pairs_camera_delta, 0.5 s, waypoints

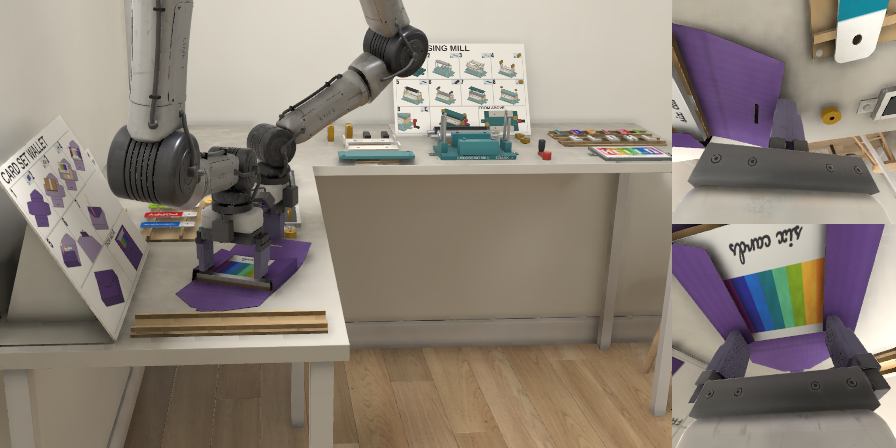R -178 72 1553, -1 95 31, 94 11 -32, 94. L -122 14 1745, 0 94 33, 33 -31 89, 0. Base. Camera 1384, 1 -95 -31

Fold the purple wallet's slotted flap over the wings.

R: position x=+0 y=+0 z=+1 rotation rx=+0.1 ry=+0.1 rz=-0.1 grip=+1 | L: position x=-7 y=-34 z=-34 rotation rx=-3.8 ry=-0.5 rz=+1.1 grip=+1
